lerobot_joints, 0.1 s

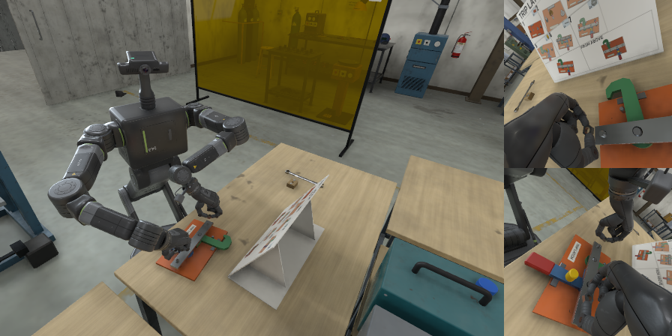R joints 86 35 -83 61 120 -85 -84, 539 -192 56, 0 0 -100, -31 95 0, 5, tips 18 32 106, 18 60 108, 6 45 63, -10 43 56, -22 42 50. L joints 101 3 -106 92 72 -101 136, 469 -6 57, 0 0 -100, -67 -74 0, 5, tips 17 -32 106, 18 -60 108, 6 -45 63, -10 -43 56, -22 -42 51. Torso joints 274. Base. Camera 1125 -425 818, -60 58 -56, 67 74 6
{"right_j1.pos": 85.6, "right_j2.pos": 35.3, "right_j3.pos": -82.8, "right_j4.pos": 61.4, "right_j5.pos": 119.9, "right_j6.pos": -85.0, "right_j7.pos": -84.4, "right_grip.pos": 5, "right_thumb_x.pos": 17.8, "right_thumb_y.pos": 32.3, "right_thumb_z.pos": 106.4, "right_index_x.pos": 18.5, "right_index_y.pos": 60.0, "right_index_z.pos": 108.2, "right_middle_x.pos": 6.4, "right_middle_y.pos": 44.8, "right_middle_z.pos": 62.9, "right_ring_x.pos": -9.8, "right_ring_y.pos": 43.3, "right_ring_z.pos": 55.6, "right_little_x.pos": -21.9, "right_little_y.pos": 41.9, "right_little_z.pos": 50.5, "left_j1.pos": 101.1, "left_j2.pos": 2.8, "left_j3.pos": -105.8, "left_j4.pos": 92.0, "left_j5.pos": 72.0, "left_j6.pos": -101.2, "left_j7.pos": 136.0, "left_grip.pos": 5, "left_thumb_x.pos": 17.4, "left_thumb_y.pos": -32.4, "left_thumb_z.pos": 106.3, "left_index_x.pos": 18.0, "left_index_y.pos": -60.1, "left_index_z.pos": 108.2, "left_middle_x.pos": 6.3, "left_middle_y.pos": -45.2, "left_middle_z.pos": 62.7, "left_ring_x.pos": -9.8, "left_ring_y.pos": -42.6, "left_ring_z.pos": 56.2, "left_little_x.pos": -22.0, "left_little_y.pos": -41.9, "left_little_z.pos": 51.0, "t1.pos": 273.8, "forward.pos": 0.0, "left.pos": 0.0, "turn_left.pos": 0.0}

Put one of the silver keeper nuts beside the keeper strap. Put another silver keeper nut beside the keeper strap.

{"right_j1.pos": 85.7, "right_j2.pos": 35.5, "right_j3.pos": -82.9, "right_j4.pos": 61.9, "right_j5.pos": 119.9, "right_j6.pos": -84.8, "right_j7.pos": -84.0, "right_grip.pos": 0, "right_thumb_x.pos": 17.9, "right_thumb_y.pos": 38.8, "right_thumb_z.pos": 102.8, "right_index_x.pos": 20.0, "right_index_y.pos": 51.1, "right_index_z.pos": 103.2, "right_middle_x.pos": 6.4, "right_middle_y.pos": 44.3, "right_middle_z.pos": 63.5, "right_ring_x.pos": -9.9, "right_ring_y.pos": 43.5, "right_ring_z.pos": 55.5, "right_little_x.pos": -21.1, "right_little_y.pos": 41.1, "right_little_z.pos": 51.1, "left_j1.pos": 101.1, "left_j2.pos": 3.0, "left_j3.pos": -105.7, "left_j4.pos": 92.5, "left_j5.pos": 72.0, "left_j6.pos": -101.3, "left_j7.pos": 136.3, "left_grip.pos": 0, "left_thumb_x.pos": 17.3, "left_thumb_y.pos": -39.2, "left_thumb_z.pos": 102.4, "left_index_x.pos": 19.4, "left_index_y.pos": -51.1, "left_index_z.pos": 103.6, "left_middle_x.pos": 6.3, "left_middle_y.pos": -44.8, "left_middle_z.pos": 62.9, "left_ring_x.pos": -10.0, "left_ring_y.pos": -42.4, "left_ring_z.pos": 56.1, "left_little_x.pos": -21.5, "left_little_y.pos": -41.5, "left_little_z.pos": 50.9, "t1.pos": 273.8, "forward.pos": 3.9, "left.pos": -26.9, "turn_left.pos": 3.4}
